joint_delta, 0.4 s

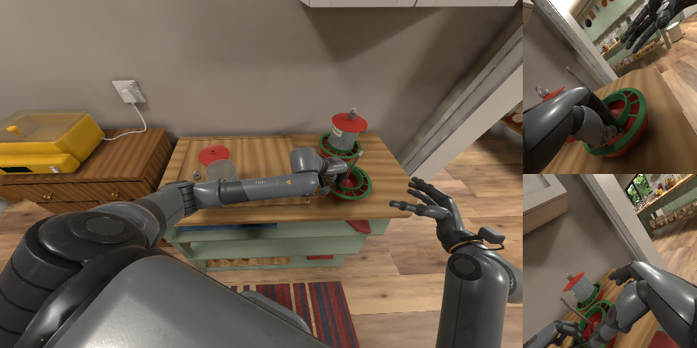R joints -12 13 4 130 45 -45 54, 548 -219 897, 46 85 -26, 88 -48 0, 96, tips 17 -13 122, 29 106 123, 6 107 125, -18 107 121. L joints 36 32 -52 106 24 -49 32, 590 -45 808, 21 -20 -96, -74 61 -29, 0, tips 17 -40 122, 24 -54 124, 6 -55 123, -14 -43 56. Torso joints 556. Base. Head 25 49. Camera 121 32 1312, 59 27 -76, 42 -91 0

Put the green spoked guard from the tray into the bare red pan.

L498499500500497501501504t500503500i500497500m500496501r500500500 B500500500
